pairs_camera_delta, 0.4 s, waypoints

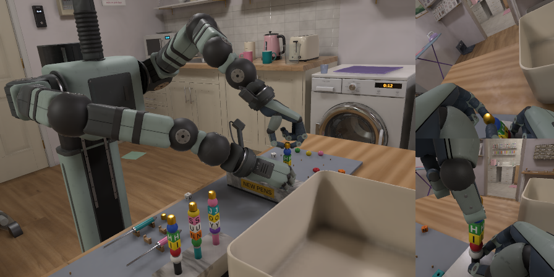R 182 95 744, 51 40 76, 79 14 -60, 2, tips 13 29 104, 14 49 106, 5 37 56, -8 35 50. L 182 24 723, 6 100 8, -100 6 5, 4, tips 14 -25 91, 15 -47 92, 5 -36 62, -9 -34 56. Base. Camera 410, -8 -94 -32

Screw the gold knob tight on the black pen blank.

R: position x=+0 y=+0 z=+1 grip=-2 thumb thumb_x=+1 thumb_y=+4 thumb_z=-1 index index_x=+1 index_y=-5 index_z=-1 middle middle_x=+0 middle_y=+0 middle_z=+0 ring ring_x=+0 ring_y=+0 ring_z=+0 | L: position x=-2 y=+0 z=-1 rotation rx=+2.9 ry=+41.8 rz=+14.6 grip=-4 thumb thumb_x=+1 thumb_y=-12 thumb_z=-4 index index_x=+2 index_y=+9 index_z=-5 middle middle_x=+0 middle_y=+0 middle_z=-5 ring ring_x=+0 ring_y=+0 ring_z=-3 | base forward=+0 left=+0 turn_left=+0.0
